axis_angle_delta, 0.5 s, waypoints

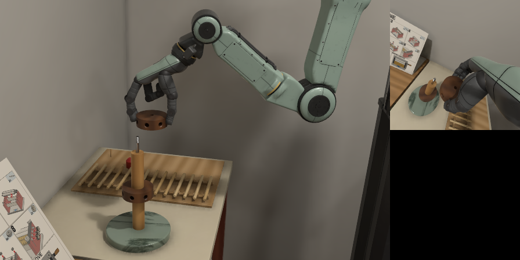R 533 136 312, 0 13 -99, 100 -9 -2, 70, tips 20 11 149, 31 101 150, 8 99 150, -13 52 68. Camera 246 1213 712, 15 -92 -36, -98 -17 3

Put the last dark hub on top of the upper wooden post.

position: 1.9 6.6 0.0; rotation: 0.68 -0.24 -0.69 1.0; gripper: 5.6; thumb: 0.2 2.5 -0.3; index: -0.1 -1.3 -0.1; middle: 0.0 -1.2 -0.2; ring: 0.0 -0.1 0.0
